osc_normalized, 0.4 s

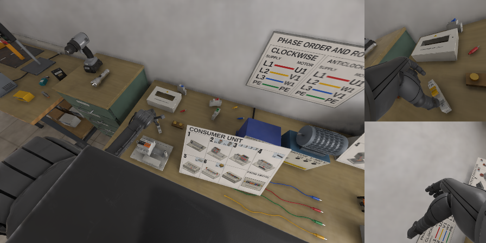R 449 -382 1521, 85 52 8, 53 -84 -15, 81, tips 13 -10 103, 18 89 104, 3 89 105, -11 90 102, -24 88 86. L 456 329 883, 14 -16 -98, -77 -64 0, 40, tips 13 -3 105, 13 -75 105, 5 -37 63, -8 -34 56, -18 -33 50. Base. Head 22 58. Camera 116 25 1546, 49 20 -85, 38 -93 0

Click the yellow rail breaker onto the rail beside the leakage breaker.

[0.000, 0.000, 0.000, 0.000, 0.000, 0.000, -1.00, 0.000, 0.000, 0.000, 0.000, 0.000, 0.000, 0.000, 0.000, 0.000, 0.000, 0.000, 0.000, 0.000, 0.000, 0.000, 0.012, -0.001, -0.233, -0.004, 0.014, 0.045, 0.19, 0.000, -0.033, 0.000, 0.000, 0.029, 0.000, 0.000, 0.000, 0.000, 0.000, 0.000, 0.000, 0.000, 0.000, 0.000, 0.000, 0.000, 0.000, 0.000, 0.000]
